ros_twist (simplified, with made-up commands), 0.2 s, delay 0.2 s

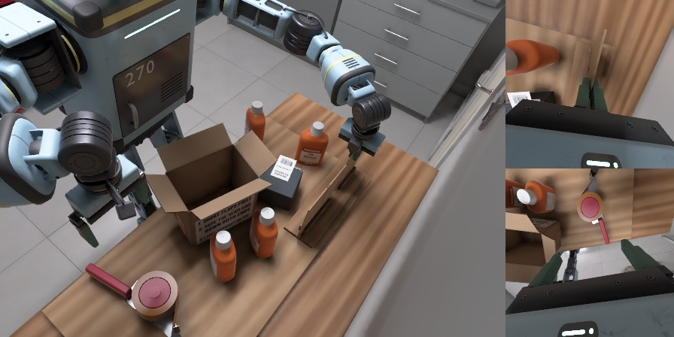R 354 -354 334, 1 0 -100, 0 -100 0, 110. L 609 257 162, 1 20 -98, 100 -3 1, 5. Base. Camera 725 -508 938, -32 53 -78, 80 59 8

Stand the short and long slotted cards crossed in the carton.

right_twist: {linear: {x: 0.000, y: 0.000, z: 0.000}, angular: {x: 0.00, y: 0.00, z: 0.00}}
right_gripper: {position: 0.110}
left_twist: {linear: {x: 0.000, y: -0.001, z: 0.042}, angular: {x: 0.00, y: 0.00, z: 0.00}}
left_gripper: {position: 0.001}
cmd_vel: {linear: {x: 0.000, y: 0.000}, angular: {z: 0.00}}
